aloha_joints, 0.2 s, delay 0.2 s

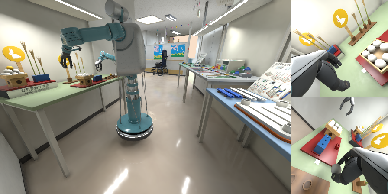R joints 24 35 -5 101 63 -86 -41, 472 -285 865, -1 -1 -100, 55 83 -1, 18, tips 15 25 124, 16 71 125, 7 44 63. L joints 78 51 -76 109 55 -63 41, 536 187 953, 0 -1 -100, -94 35 0, 56, tips 15 -11 124, 21 -82 125, 4 -82 125. Torso joints 307. Base. Camera -155 1148 1036, 1 -93 -37, -100 -1 -1
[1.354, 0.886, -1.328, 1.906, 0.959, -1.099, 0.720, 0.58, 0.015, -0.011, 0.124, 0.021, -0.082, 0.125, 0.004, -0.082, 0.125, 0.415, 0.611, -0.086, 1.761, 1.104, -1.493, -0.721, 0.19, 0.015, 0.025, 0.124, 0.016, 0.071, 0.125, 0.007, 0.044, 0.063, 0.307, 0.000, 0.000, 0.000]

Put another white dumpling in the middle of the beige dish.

[1.354, 0.887, -1.328, 1.906, 0.959, -1.098, 0.720, 0.59, 0.015, -0.010, 0.124, 0.021, -0.082, 0.125, 0.005, -0.082, 0.125, 0.536, 0.423, -0.246, 1.872, 0.814, -1.530, -0.339, 0.03, 0.016, 0.034, 0.122, 0.017, 0.061, 0.123, 0.007, 0.045, 0.063, 0.307, 0.000, 0.000, 0.000]
